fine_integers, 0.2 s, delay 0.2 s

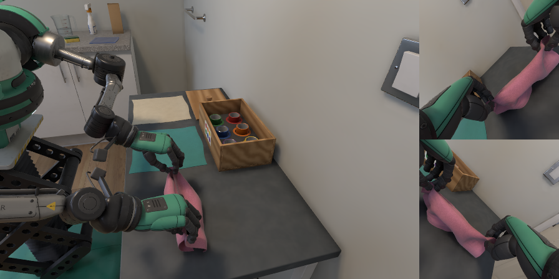R 480 -415 854, 30 0 -95, 94 20 29, 0, tips 15 45 121, 21 58 126, 5 59 123, -13 54 121, -27 56 109. L 477 -219 855, 31 0 -95, -93 20 -30, 1, tips 17 -45 121, 20 -59 126, 3 -63 125, -12 -56 122, -28 -58 109. Base. Camera 452 -741 1312, 21 80 -56, 97 -24 2
47954,-41472,85438,18288,22416,2755,0,1546,4532,12119,2072,5847,12572,453,5895,12332,-1267,5443,12145,-2727,5608,10935,47692,-21889,85536,-18285,22330,-2832,105,1656,-4477,12129,2017,-5905,12556,349,-6259,12457,-1224,-5574,12180,-2799,-5781,10925,0,0,0

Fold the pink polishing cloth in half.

45511,-41585,83552,17852,21917,3356,23,1690,5828,11511,1994,4438,12048,457,5730,12257,-1268,5433,12144,-2719,5605,10936,45338,-21851,83767,-17881,21859,-3460,0,1788,-5713,11606,2015,-4666,12113,386,-5798,12268,-1225,-5567,12182,-2790,-5777,10926,17,-1,4
